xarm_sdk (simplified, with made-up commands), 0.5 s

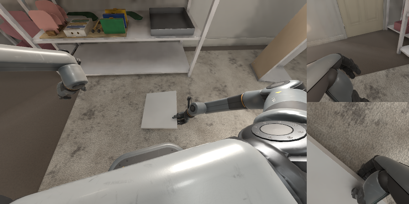R 407 -258 97, 26 79 -56, -18 -53 -83, 13, tips 17 37 121, 25 66 124, 6 66 124, -14 66 121. L 573 294 402, 42 -1 -91, -5 -100 -1, 60, tips 17 -8 124, 27 -85 125, 6 -85 125, -16 -85 121. Base. Head -14 57. Camera 118 -18 857, 52 -13 -84, -25 -97 0
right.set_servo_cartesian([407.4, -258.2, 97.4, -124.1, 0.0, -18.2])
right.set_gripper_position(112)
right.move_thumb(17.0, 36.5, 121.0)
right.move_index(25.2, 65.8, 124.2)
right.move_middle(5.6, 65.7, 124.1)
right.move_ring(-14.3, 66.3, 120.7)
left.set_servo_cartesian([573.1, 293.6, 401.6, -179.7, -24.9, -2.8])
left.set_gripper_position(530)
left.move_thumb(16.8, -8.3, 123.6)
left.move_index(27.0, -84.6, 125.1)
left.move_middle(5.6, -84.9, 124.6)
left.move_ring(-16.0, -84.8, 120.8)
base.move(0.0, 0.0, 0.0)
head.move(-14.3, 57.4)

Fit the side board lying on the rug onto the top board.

right.set_servo_cartesian([417.6, -228.2, 174.4, -140.0, 0.2, -17.9])
right.set_gripper_position(0)
right.move_thumb(21.4, 64.8, 108.4)
right.move_index(23.1, 45.6, 118.0)
right.move_middle(5.6, 54.2, 120.0)
right.move_ring(-14.3, 61.4, 119.0)
left.set_servo_cartesian([572.9, 293.8, 401.7, -179.7, -24.9, -2.7])
left.set_gripper_position(533)
left.move_thumb(17.0, -8.2, 123.5)
left.move_index(26.8, -84.2, 125.1)
left.move_middle(5.6, -85.1, 124.6)
left.move_ring(-15.9, -84.5, 120.8)
head.move(-14.4, 57.3)
